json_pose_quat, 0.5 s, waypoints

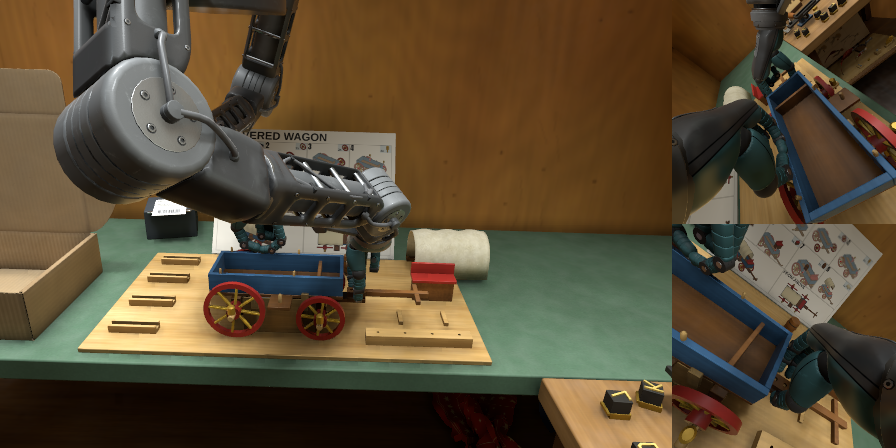R 251 -46 895, 1 0 -100, -23 97 0, 26, tips 15 26 124, 24 67 126, 7 67 125, -10 42 61. L 71 -37 933, -2 8 -100, -98 -21 0, 0, tips 17 -40 106, 20 -51 107, 7 -44 68, -10 -41 60. Base. Camera 372 -778 1308, -20 91 -37, 97 23 3
{"right": {"position": [0.251, -0.046, 0.895], "rotation": [0.003, -0.114, 0.994, 0.000], "gripper": 0.026, "thumb": [0.015, 0.026, 0.124], "index": [0.024, 0.067, 0.126], "middle": [0.007, 0.067, 0.125], "ring": [-0.010, 0.042, 0.061]}, "left": {"position": [0.071, -0.037, 0.933], "rotation": [0.024, -0.778, 0.627, 0.031], "gripper": 0.000, "thumb": [0.017, -0.040, 0.106], "index": [0.020, -0.051, 0.107], "middle": [0.007, -0.044, 0.068], "ring": [-0.010, -0.041, 0.060]}, "base": [0.000, 0.000, 0.000]}

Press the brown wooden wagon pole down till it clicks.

{"right": {"position": [0.249, -0.039, 0.911], "rotation": [-0.021, -0.109, 0.994, -0.004], "index": [0.023, 0.067, 0.126], "ring": [-0.010, 0.041, 0.066]}, "left": {"rotation": [0.023, -0.781, 0.624, 0.031], "thumb": [0.018, -0.041, 0.105], "index": [0.020, -0.050, 0.107]}}
